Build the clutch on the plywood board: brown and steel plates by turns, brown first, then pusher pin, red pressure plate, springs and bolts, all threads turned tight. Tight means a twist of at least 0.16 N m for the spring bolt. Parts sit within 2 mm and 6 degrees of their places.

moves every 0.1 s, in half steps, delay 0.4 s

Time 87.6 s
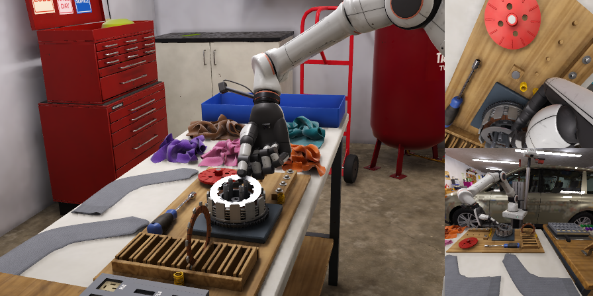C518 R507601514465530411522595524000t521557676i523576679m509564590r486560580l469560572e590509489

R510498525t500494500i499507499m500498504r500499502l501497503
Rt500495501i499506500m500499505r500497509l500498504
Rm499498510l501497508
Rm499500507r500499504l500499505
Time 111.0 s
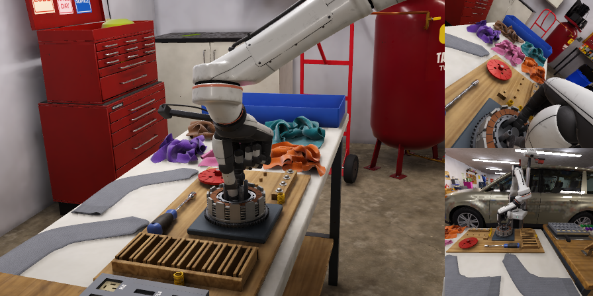C518 R502603500502600504532495595004t522549676i522585678m510564589r486561579l469559572e586493448

R504502500
R504508500
R502510501
R502508501
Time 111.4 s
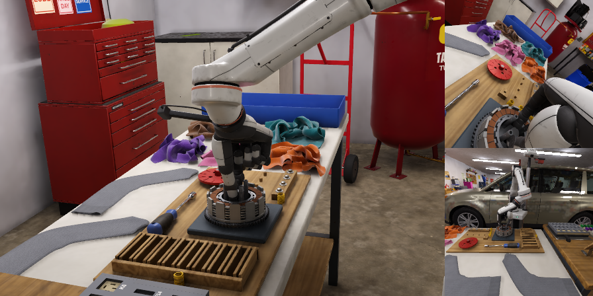C518 R502604500503600504532495595004t522549676i522585678m510564589r486561579l469559572e586494448

R504504502
hold
Rt500510497
hold
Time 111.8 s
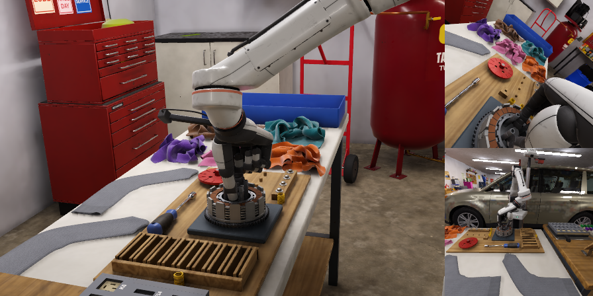C518 R502606500503600504532495595004t522549676i522585678m510564589r486561579l469559572e585494448

Rt500508498i501493498
Rt500503499i500498499
Rt500499500i500501500
Ri500501500
